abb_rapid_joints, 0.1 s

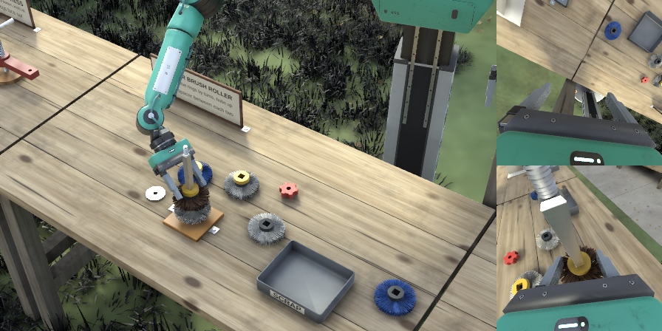R joints 30 63 -57 64 -38 49 -101, 584 -493 123, 43 67 -61, 84 -54 0, 66. L joints 96 57 -84 122 99 -98 66, 475 249 486, 0 0 -100, 0 -100 0, 110. Torso joints 855. Camera 1862 150 1518, -69 -26 -68, -32 95 -3
T_ROB_R: MoveAbsJ [29.7,62.6,-57.1,64.1,-37.9,49.0,-101.2], vmax, fine, tool0;
T_ROB_R: g_MoveTo 65.8;
T_ROB_L: MoveAbsJ [96.3,57.2,-83.8,122.1,99.0,-97.8,65.7], vmax, fine, tool0;
T_ROB_L: g_MoveTo 110.0;
Set_torso [854.6];

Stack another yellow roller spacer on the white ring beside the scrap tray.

T_ROB_R: MoveAbsJ [29.8,62.5,-57.1,63.9,-37.9,49.2,-101.2], vmax, fine, tool0;
T_ROB_R: g_MoveTo 25.8;
T_ROB_L: MoveAbsJ [96.3,57.2,-83.8,122.0,99.0,-97.8,65.7], vmax, fine, tool0;
